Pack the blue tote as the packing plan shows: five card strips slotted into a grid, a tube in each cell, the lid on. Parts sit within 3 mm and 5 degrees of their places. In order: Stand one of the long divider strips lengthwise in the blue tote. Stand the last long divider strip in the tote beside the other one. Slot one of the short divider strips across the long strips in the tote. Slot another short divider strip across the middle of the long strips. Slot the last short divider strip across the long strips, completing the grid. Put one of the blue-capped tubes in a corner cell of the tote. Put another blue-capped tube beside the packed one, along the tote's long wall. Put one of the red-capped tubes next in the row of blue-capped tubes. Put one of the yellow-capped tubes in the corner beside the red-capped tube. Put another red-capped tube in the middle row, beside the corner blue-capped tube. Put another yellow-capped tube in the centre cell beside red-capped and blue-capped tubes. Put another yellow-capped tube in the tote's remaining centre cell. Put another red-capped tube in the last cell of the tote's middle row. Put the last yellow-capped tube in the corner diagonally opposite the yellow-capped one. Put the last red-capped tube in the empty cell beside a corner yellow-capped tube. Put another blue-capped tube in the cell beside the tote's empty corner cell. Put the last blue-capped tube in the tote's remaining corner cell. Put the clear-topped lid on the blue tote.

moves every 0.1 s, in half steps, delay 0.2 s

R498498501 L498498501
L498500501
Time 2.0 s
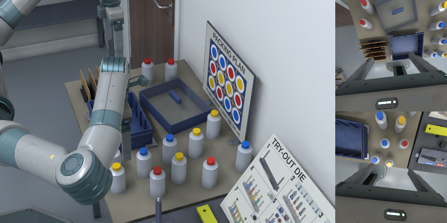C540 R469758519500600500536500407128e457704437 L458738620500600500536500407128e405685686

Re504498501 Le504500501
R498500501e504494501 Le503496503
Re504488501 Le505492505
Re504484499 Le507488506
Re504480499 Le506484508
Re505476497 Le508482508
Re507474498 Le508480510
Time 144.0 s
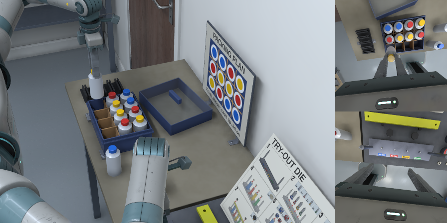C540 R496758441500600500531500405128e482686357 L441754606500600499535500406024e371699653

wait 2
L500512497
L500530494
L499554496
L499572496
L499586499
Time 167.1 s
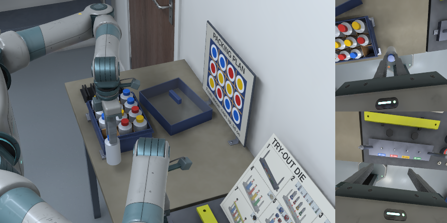C540 R496758440500600500531500405128e482685357 L460769540500600500535500406025e446709623

L481432588
L475464612e392488585
L475490618e384504585
L477506609
L481518585
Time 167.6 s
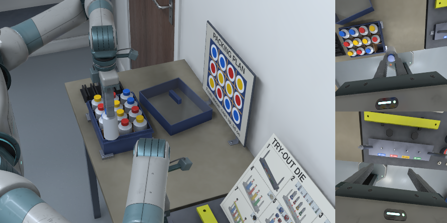C540 R496758440500600500531500405128e482685357 L458750551500600500534500406025e435697631

L487524560
L491520533
hold
hold
L499500501
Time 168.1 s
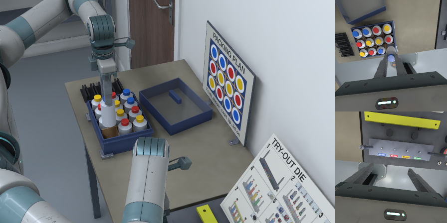C540 R496758441500600500531500405128e482685357 L455753567499600500534500406025e419701642

hold
hold
L497514500
L497530500500498497500
L497554500
L497572500
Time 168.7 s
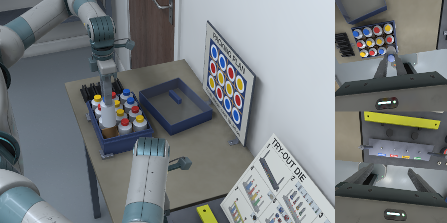C540 R496758440500600500531500405128e482685357 L455754568500600500535500406025e418701642

L497586500500500500500
L497592500
L497592500e492552500
L497588500
L499572499
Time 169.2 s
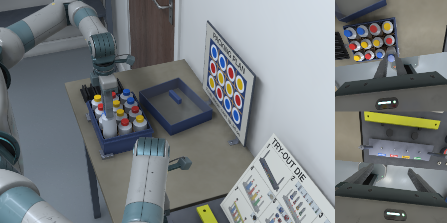C540 R496758440500600500531500405128e482685357 L455770568500600500535500406025e417710643

L497554500
L497534500
hold
hold
hold
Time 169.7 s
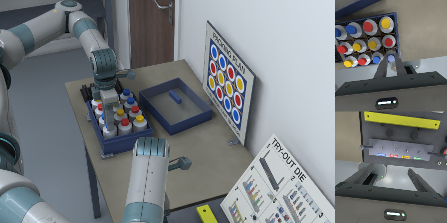C540 R496758440500600500531500405128e482685357 L455783568500600500535500406025e415718642

hold
L497500500500500500517
hold
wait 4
L501484501500498500494
L504458504500494500500
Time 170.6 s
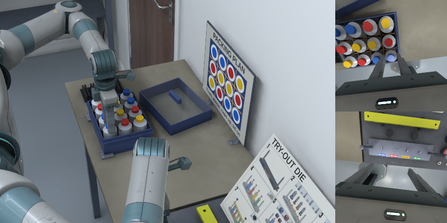C540 R496758440500600500531500405128e482685357 L455783568500600500535500406042e415719642

L514444514500484500500
L530450529500470500500
L543466545500458500500
L552478553500452500500
L556486557500448500500
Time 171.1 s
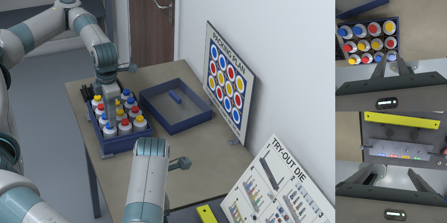C540 R496758440500600500531500405128e482685357 L457777570500600500542500409036e415715643

L559490557500448500500
L559492557501448499500e497490503
L559494557501448499500
L557494559501448499500
L557496559500448497500
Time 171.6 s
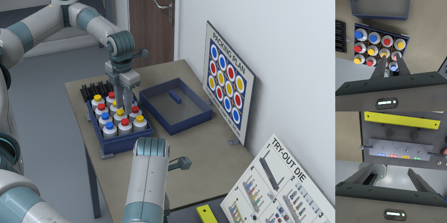C540 R496758440500600500531500405128e482685357 L469774581499600500570500429036e413713644

L557496559500448497500
L559498557501448499500
L559498557501448499500
L559500557501448499500
L559500557501448499500
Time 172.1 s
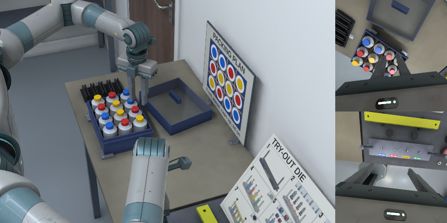C540 R496758440500600500531500405128e482685357 L479773591500600500589500455036e413712644

L557500556501448499500
L556502557501448499500
L557502559501448499500
L559504557501448499500
L559504557501448499500
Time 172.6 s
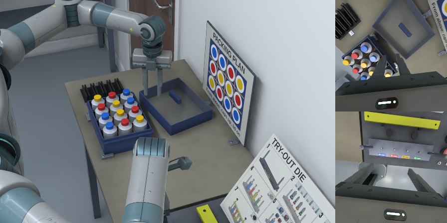C540 R496758440500600500531500405128e482685357 L491774602499600500599501490036e417713642

L557506556501448499500
L557508556501448499500
L553516554501448499500
L550526552501450499500e536506477
L539538541501460499500e531510480
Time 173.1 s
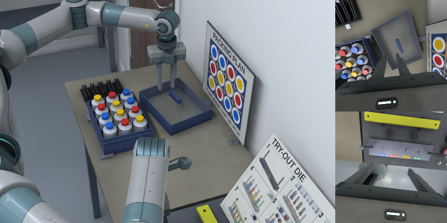C540 R496758440500600500531500405128e482685357 L505775615499600500596501529036e423713639

L524548524501474499500
L509544511
L501528504
L499512501
hold
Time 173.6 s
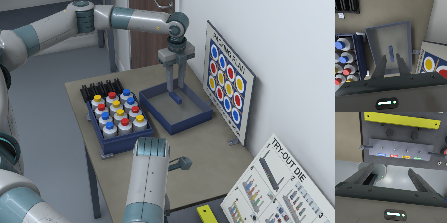C540 R496758440500600500531500405128e482685357 L512783622499600500585501552036e428715636

hold
hold
L499518499
L499538499
L499552499
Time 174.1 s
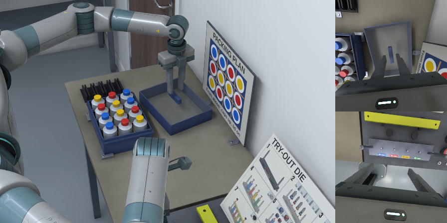C540 R496758440500600500531500405128e482685357 L512785623500600500585500553036e428716636

L499552499
L499538499
L497522497
L496510499
hold
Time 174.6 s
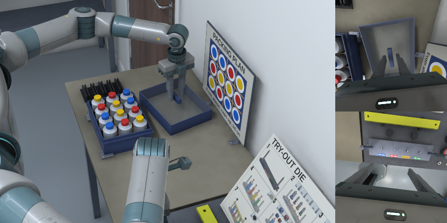C540 R496758441500600500531500405128e482685357 L512794622499600500585500553036e428720635

hold
L499498499499500499473
hold
hold
hold
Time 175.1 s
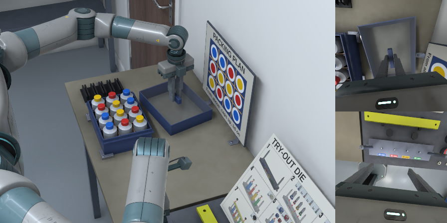C540 R496758440500600500531500405128e482685357 L512795622500600500585500552015e428721635

L497492500
L497472500
L499442501
L499408499
L499382499
L499366499
L491362497
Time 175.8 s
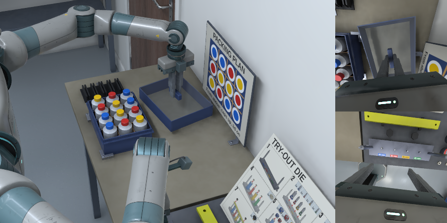C540 R496758441500600500531500405128e482685357 L512790622500600500585500552015e428718636

L467380482500504500500
L439408465500508500500
L409440447500510500500
L392464436500512500500
L379480429499512501500
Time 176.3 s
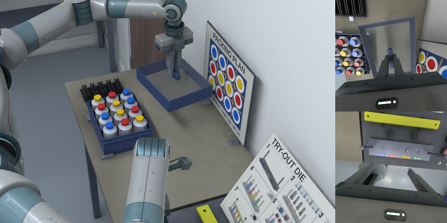C540 R496758440500600500531500405128e482685357 L509764620500600500586500551015e425707638

L376490427499514501500
L375496425499514501500e432498529
L375500425499512501500
L375506425499512501500
L376512427499512501500
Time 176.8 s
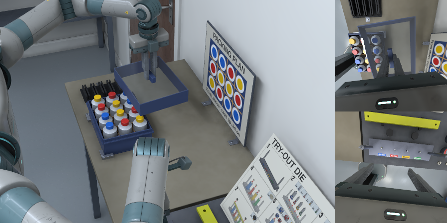C540 R496758441500600500531500405128e482685357 L487760607501600501590499544015e411707645

L392526436499512501500
L413540449499510504500
L443550467
L470550482
L486536492
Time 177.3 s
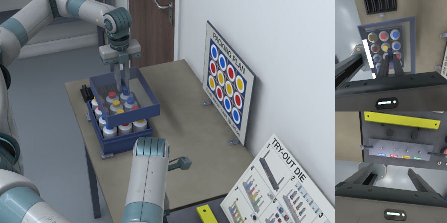C540 R495758440500600500531500405128e482685357 L464763594501600501593499536015e401708649

L493520496
hold
hold
hold
hold
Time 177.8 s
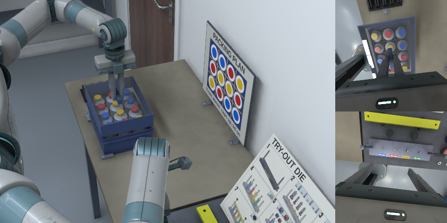C540 R496758441500600500531500405128e482685357 L461770592500600500594500535015e399711649

L499504499
L500514497
L500522497
L499526499
L497526500
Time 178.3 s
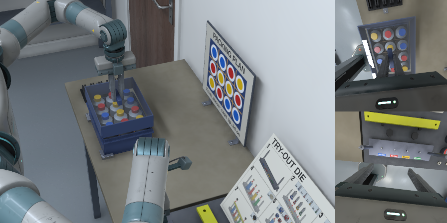C540 R496758441500600500531500405128e482685357 L461771592500600500594500535015e399712649

L497524500
L497516500500500497500
L499508499
hold
hold
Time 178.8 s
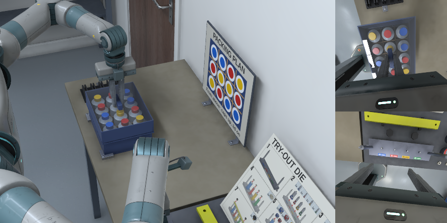C540 R496758441500600500531500405128e482685357 L461777591500600500594500535015e399714649

hold
hold
L499500499500500500524
hold
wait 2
L497494500
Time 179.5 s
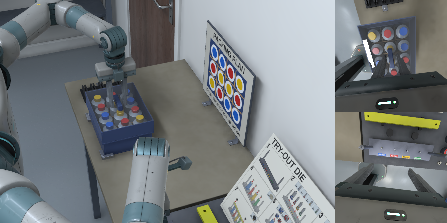C540 R496758441500600500531500405128e482685357 L461777591500600500594500535039e399715649

L497478500
L497456500e503472503
L497432500e508466500
L499414499e511456500
L499406499e511458500
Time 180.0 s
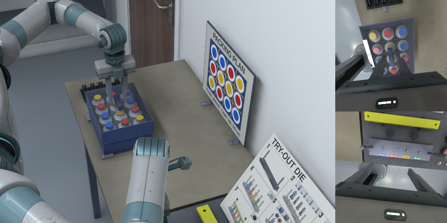C540 R496758441500600500531500405128e482685357 L461774591500600500594500535039e399713649

L499406499
L497418500
L497432500
L497456500
L497476500
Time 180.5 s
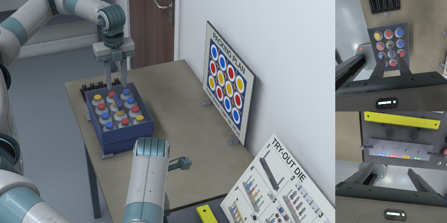C540 R496758440500600500531500405128e482685357 L461756591500600500594500535039e400705649

hold
hold
hold
hold
hold
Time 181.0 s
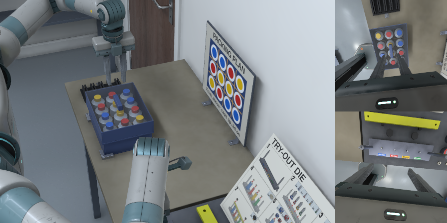C540 R496758441500600500531500405128e482685357 L461752591500600500594500535039e401703649

hold
hold
hold
hold
hold
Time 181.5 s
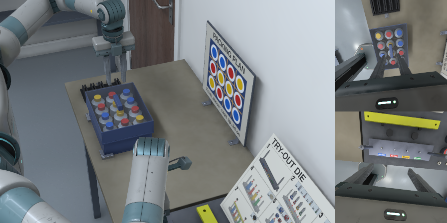C540 R496758441500600500531500405128e482685357 L461752591500600500594500535039e401703649

done
